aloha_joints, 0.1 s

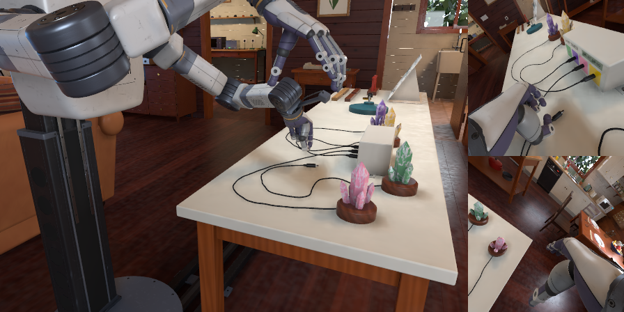R joints 86 19 -64 93 -128 99 -118, 610 -30 318, 0 0 -100, 100 0 0, 96, tips 15 -12 123, 21 106 124, 4 106 125, -13 107 122, -28 104 102. L joints 35 45 -42 103 18 -115 125, 529 377 57, 21 2 -98, 7 -100 -1, 8, tips 17 -30 106, 18 -64 108, 7 -43 74, -10 -40 66, -21 -39 60. Torso joints 656. Base. Camera 773 -646 396, -42 85 -33, 90 44 -1
[0.609, 0.786, -0.734, 1.805, 0.310, -2.007, 2.190, 0.09, 0.017, -0.030, 0.106, 0.018, -0.064, 0.108, 0.007, -0.043, 0.074, -0.010, -0.040, 0.066, -0.021, -0.039, 0.060, 1.500, 0.329, -1.125, 1.615, -2.242, 1.732, -2.068, 1.00, 0.015, -0.012, 0.123, 0.021, 0.106, 0.124, 0.004, 0.106, 0.125, -0.013, 0.107, 0.122, -0.028, 0.104, 0.102, 0.656, 0.000, 0.000, 0.000]

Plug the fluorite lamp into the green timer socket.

[0.609, 0.837, -0.802, 1.870, 0.372, -2.005, 2.271, 0.09, 0.017, -0.030, 0.106, 0.017, -0.064, 0.107, 0.007, -0.043, 0.074, -0.010, -0.040, 0.066, -0.022, -0.039, 0.060, 1.500, 0.329, -1.126, 1.613, -2.243, 1.731, -2.069, 1.00, 0.015, -0.012, 0.123, 0.021, 0.106, 0.124, 0.004, 0.106, 0.125, -0.013, 0.107, 0.122, -0.028, 0.104, 0.102, 0.657, 0.000, 0.000, -0.001]
